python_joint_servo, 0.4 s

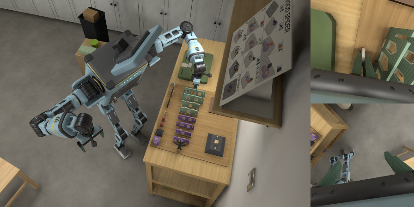R joints 167 78 -110 111 -67 116 -143, 355 -431 387, 0 0 -100, 0 -100 0, 110. L joints 130 90 -126 120 81 -74 61, 349 453 66, 0 -1 -100, 49 -87 1, 5. Torso joints 439. Base. Camera 1019 -601 1634, -41 38 -83, 69 72 -1
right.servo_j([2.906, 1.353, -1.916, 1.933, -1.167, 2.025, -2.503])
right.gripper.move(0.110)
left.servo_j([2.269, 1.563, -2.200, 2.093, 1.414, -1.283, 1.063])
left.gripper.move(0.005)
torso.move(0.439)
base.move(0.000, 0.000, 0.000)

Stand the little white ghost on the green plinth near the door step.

right.servo_j([2.902, 1.355, -1.919, 1.935, -1.170, 2.021, -2.504])
left.servo_j([2.287, 1.680, -2.098, 2.118, 1.434, -1.414, 0.854])
left.gripper.move(0.000)
torso.move(0.441)
